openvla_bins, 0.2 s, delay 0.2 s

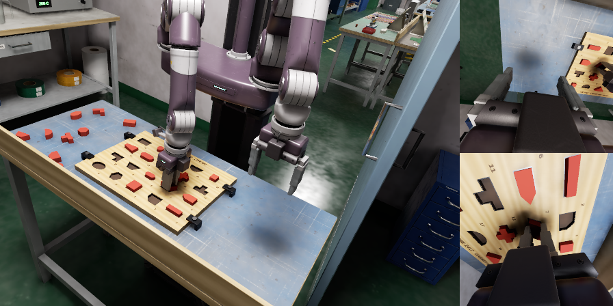R -182 90 976, -24 79 56, -53 38 -76, 19. L 98 58 747, -15 82 55, -83 -41 39, 94. Base. Camera 682, 15 -82 -55

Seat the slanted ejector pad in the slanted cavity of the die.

126 131 131 127 136 118 0 128 128 128 128 128 128 255 128 128 128
